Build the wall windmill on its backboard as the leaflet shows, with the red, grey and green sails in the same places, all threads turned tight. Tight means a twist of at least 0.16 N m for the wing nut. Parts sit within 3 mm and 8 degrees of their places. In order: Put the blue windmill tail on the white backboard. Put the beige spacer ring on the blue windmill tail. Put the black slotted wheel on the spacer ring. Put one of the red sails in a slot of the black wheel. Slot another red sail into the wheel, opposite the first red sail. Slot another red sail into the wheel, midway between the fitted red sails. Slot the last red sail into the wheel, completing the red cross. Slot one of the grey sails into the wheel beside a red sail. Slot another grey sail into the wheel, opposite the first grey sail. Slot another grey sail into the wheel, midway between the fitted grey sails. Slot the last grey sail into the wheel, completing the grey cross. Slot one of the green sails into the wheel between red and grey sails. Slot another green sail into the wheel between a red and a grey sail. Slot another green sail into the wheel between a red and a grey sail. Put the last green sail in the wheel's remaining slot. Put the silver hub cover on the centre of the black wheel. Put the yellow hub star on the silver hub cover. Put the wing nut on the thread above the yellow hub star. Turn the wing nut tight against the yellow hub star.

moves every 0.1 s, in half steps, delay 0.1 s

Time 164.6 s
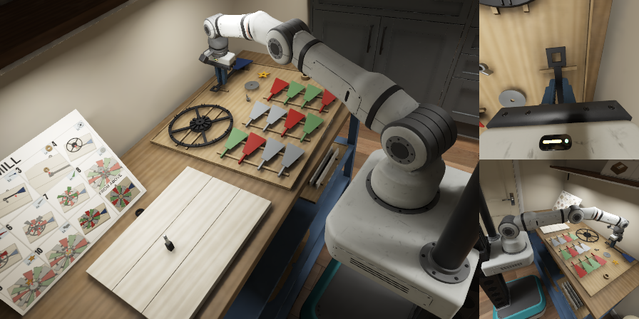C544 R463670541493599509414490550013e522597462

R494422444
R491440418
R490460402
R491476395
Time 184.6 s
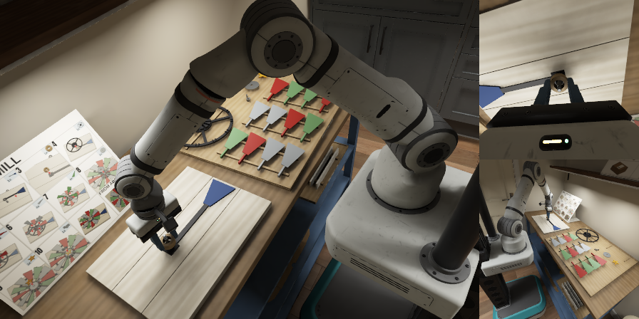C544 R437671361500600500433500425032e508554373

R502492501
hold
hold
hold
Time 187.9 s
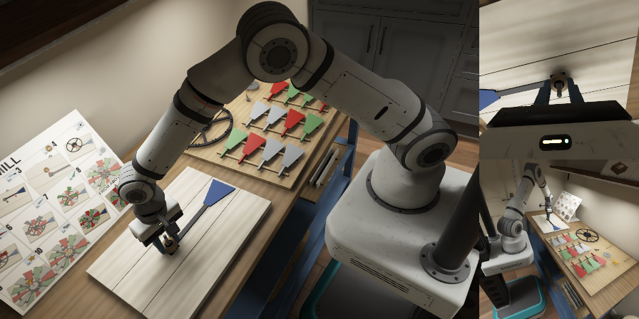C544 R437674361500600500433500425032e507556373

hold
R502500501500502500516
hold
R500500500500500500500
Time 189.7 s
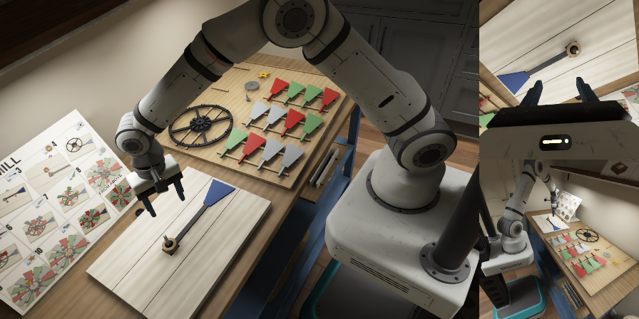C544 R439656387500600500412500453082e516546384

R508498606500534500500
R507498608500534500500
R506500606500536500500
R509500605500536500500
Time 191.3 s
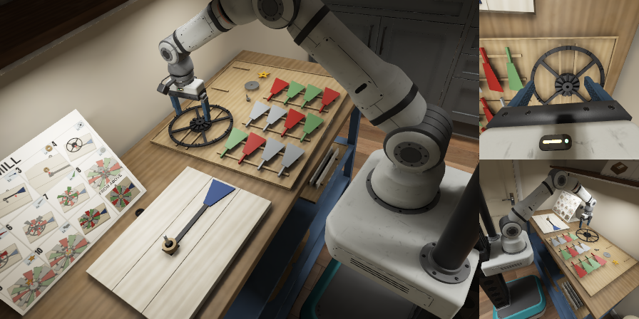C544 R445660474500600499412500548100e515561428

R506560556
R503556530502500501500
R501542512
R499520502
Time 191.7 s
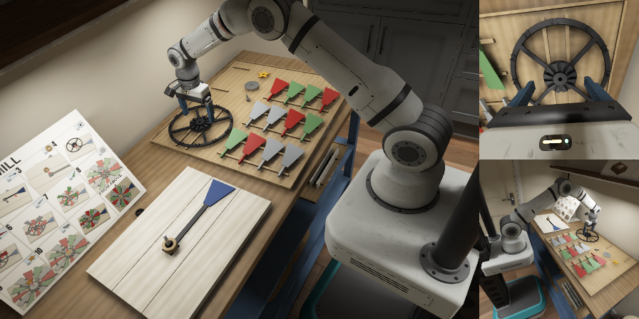C544 R446672482500600500414501551100e512569434

R500506500
hold
hold
hold
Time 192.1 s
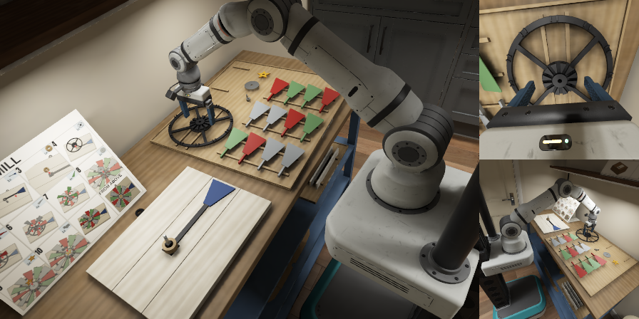C544 R446672482500600500414500550100e512569434

hold
hold
R500512500
R499524502
R499528502
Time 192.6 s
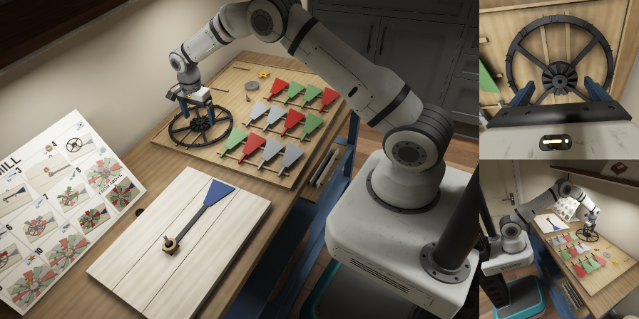C544 R446675482500600500414500550100e511571435

R500524500
R501514498
hold
hold
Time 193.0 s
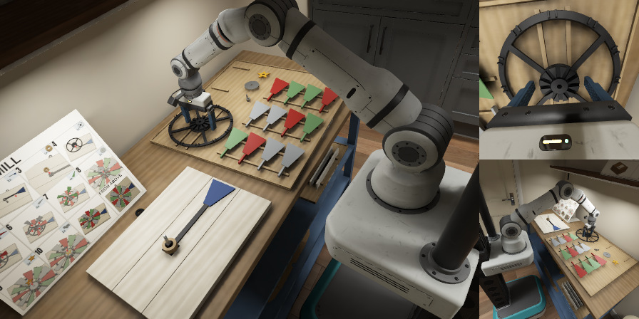C544 R446678482500600500414500550100e510572435

R500498500500500500460
R500498500500500500460
R500500500500500500460
R500500500500500500460
R500500500500500500460
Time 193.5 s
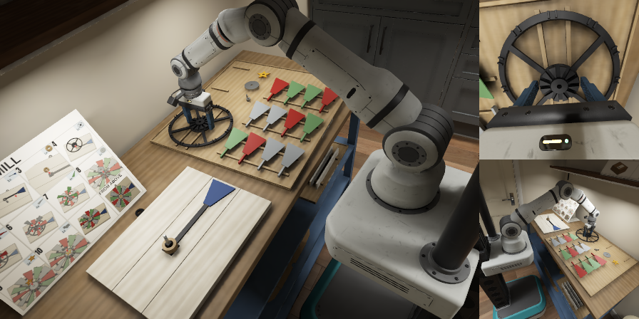C544 R445678482500600500414500550080e510572435

R500500500500500500490
R502500501500500500490
R502500501500500500490
hold
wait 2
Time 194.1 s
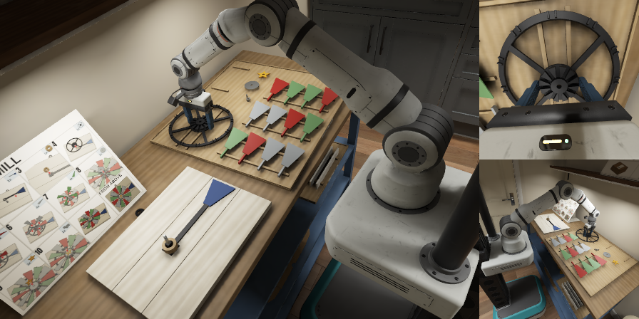C544 R446678482500600500414500550079e510572435

hold
R500480500
R499456497
R498430486
R498418468500502500500
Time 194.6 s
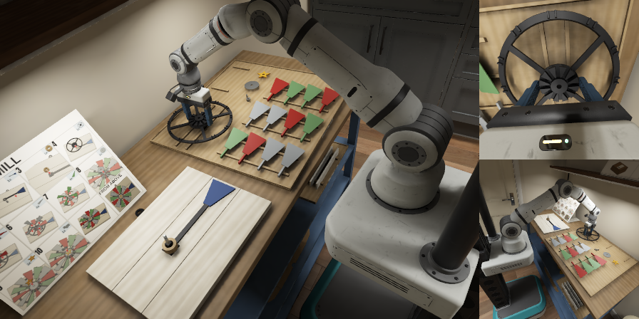C544 R445670481500600500414500550079e512568433

R496422440
R496440413
R493464396
R491480391498502499500
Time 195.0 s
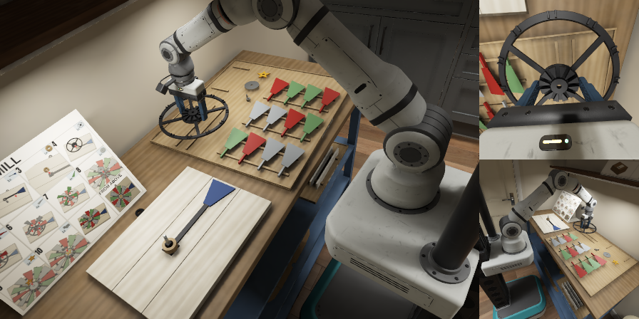C544 R444657464500600500414500551079e516556422

R491490391
R492496389
R493498387500502500500
R492498389
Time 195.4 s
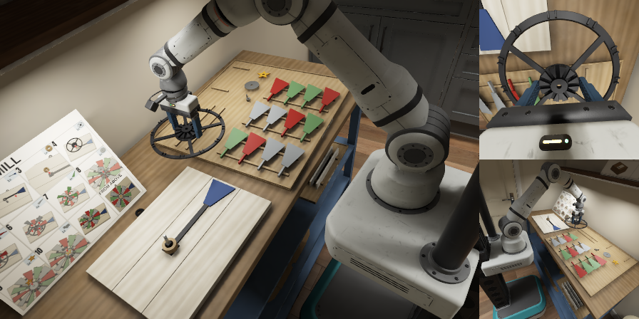C544 R442656438500600500415500553079e517550410

R492498389
R492500389
R492500389
R494498390498502499500
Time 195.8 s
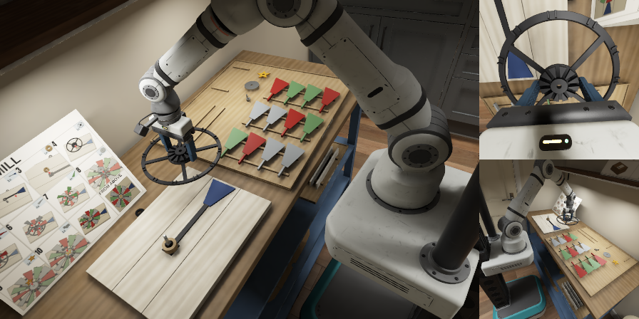C544 R441656417500600500415500553079e517547399

R492498389
R493498387
R493498387500502500500
R492498389
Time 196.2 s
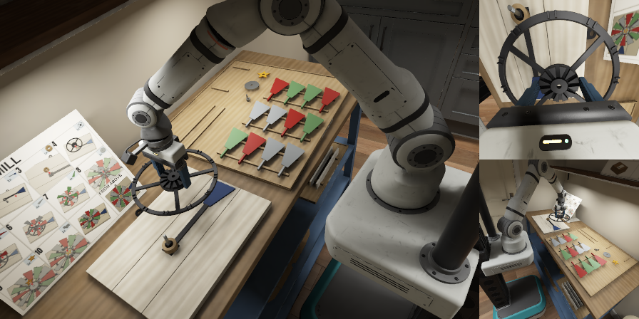C544 R439656393500600500416500554079e516546388

R492500389
R493502392
R495506397
R495514411497502501500
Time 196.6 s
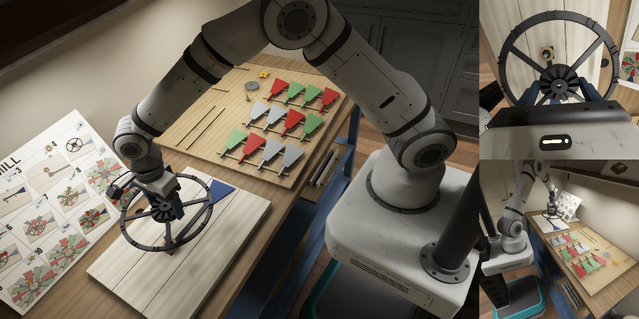C544 R438657368500600501416500555079e515547378

R496524440
R497526470
R499518488
hold
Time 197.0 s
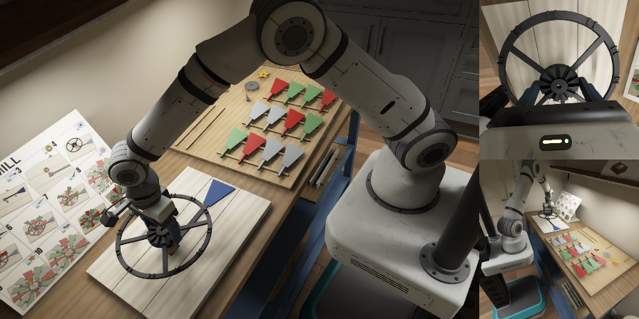C544 R437662361500600500417500555079e512550374

hold
hold
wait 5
R500500500
R500506500
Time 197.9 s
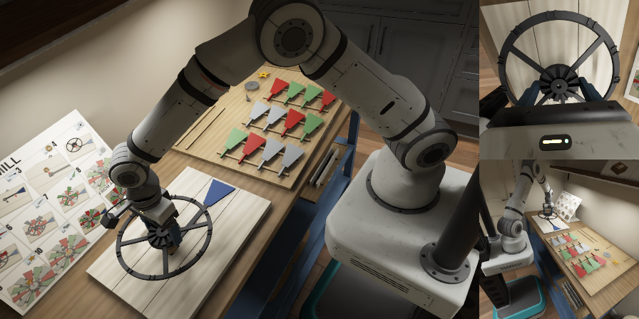C544 R437662361500600500417500555079e512550374

R500510500
R500510500
R500510500
R500510500
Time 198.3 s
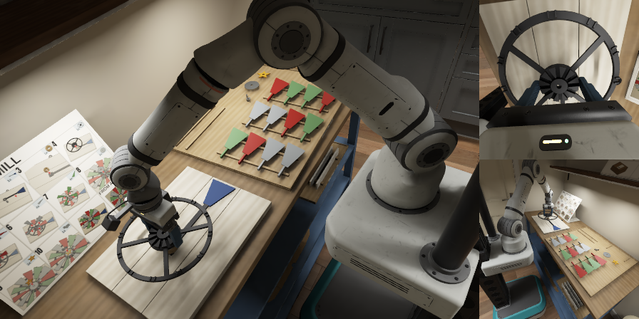C544 R437664361500600500417500555079e511551373

R500512500
R500512500
R500512500
R500510500
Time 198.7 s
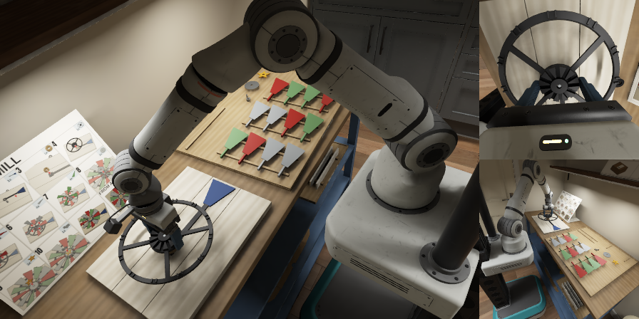C544 R437667361500600500417500555079e510552373

R500510500
R500510500
R500500500
hold
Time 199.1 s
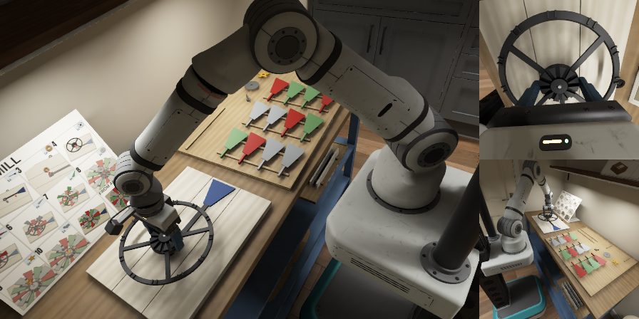C544 R437667361500600500417500555079e510552373

hold
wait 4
R502498501
R501500503
R501502503
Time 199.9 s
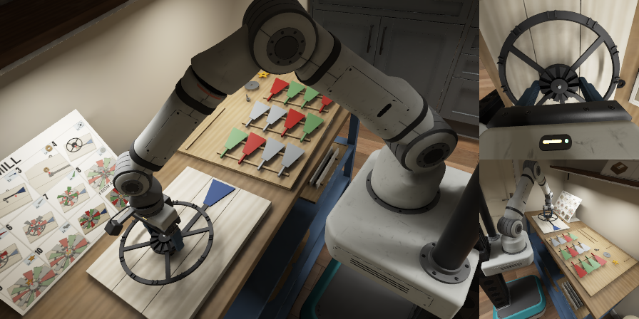C544 R437667361500600500417500555079e510552373

R499504502
R500504500
R499502497
R501502498
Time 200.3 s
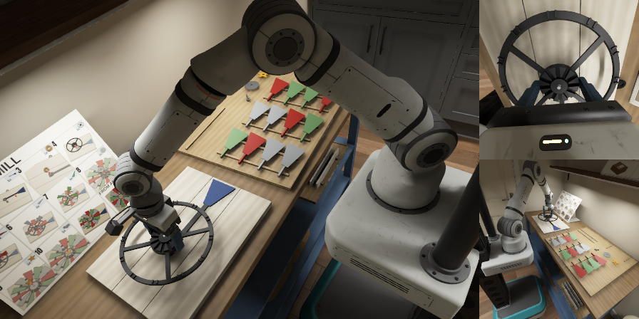C544 R437668362500600499417500555079e509553373

R501502498
R503502499
R503502499
R502502501
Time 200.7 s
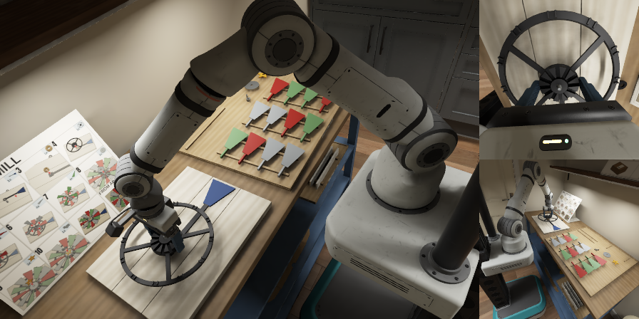C544 R437669361500600500417500555079e509553373

R502502501
R502504501
hold
R502502501
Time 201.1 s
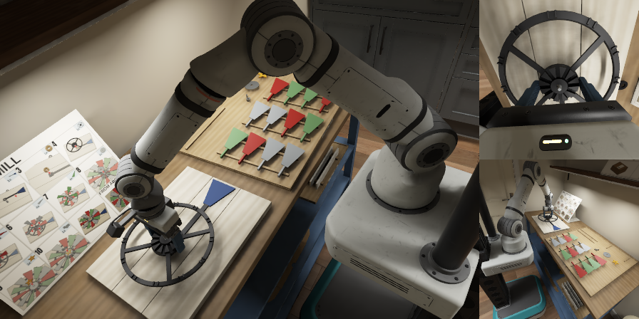C544 R437670361500600500417500555079e509553373

R500502500
hold
hold
hold
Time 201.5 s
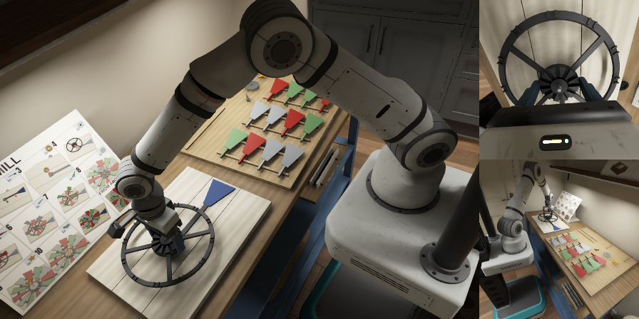C544 R437670361500600500417500555079e509554373

hold
R500504500
R500508500
R500510500
hold
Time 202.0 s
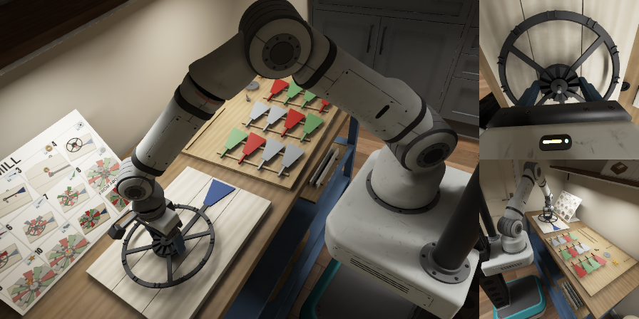C544 R437672361500600500417500555079e508555373

hold
R500500500500500500515
hold
hold
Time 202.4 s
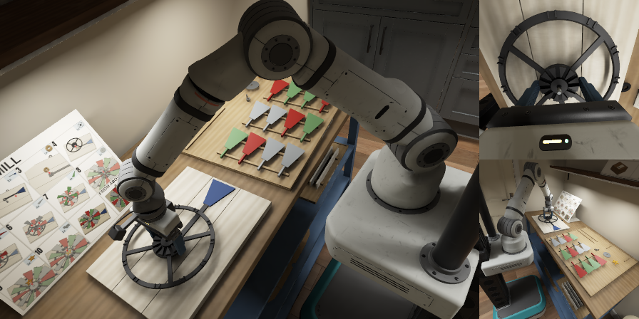C544 R437672361500600500417500555083e508555373

hold
hold
hold
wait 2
R501478498
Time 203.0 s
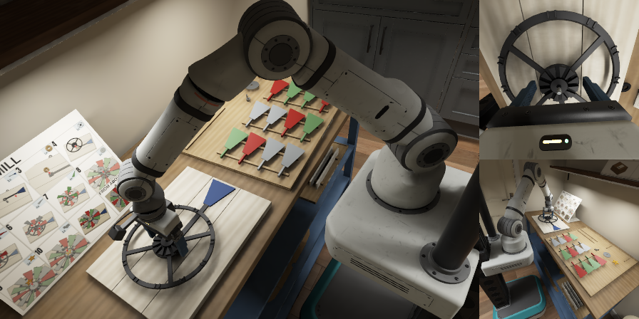C544 R437672361500600500417500555094e508555373

R504456502
R518438518
R535434537501498498460
R553446560500498500460
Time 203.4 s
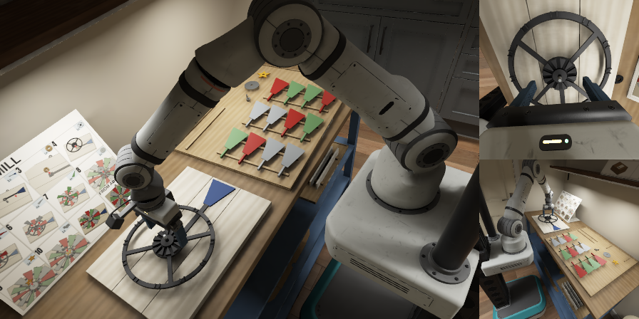C544 R442659367500600500416500555086e515548376

R568466574500500500460
R576484582501500498460
R575494584501498498460
R575498584500498500462
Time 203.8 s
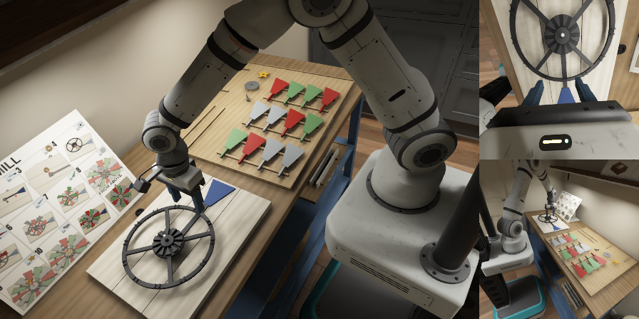C544 R456656382500600500416500554055e527538383

R577500584
R577500584503500499500
R575500584
R575500584
